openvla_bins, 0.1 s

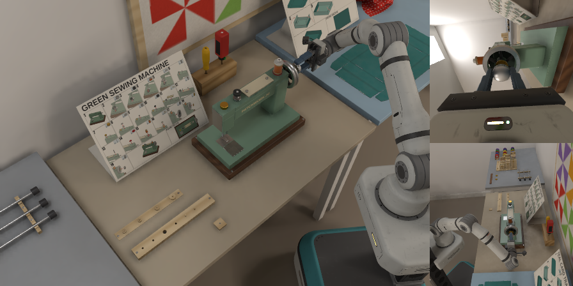R 300 -279 1605, -76 52 -40, 0 61 79, 39. Base. Camera 2079, 0 -61 -79

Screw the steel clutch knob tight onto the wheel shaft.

126 129 128 128 128 128 0 128 128 128
